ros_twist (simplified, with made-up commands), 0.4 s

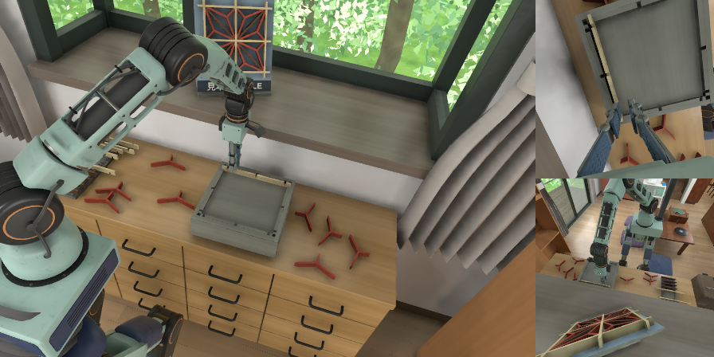R 574 -208 143, 1 -1 -100, -100 -1 -1, 18. Base. Camera -269 -451 934, 71 11 -69, 26 -96 12

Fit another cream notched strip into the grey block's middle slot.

twist: {linear: {x: 0.004, y: 0.234, z: -0.011}, angular: {x: -0.01, y: -0.02, z: 0.00}}
gripper: {position: 0.018}
cmd_vel: {linear: {x: 0.000, y: 0.000}, angular: {z: 0.000}}
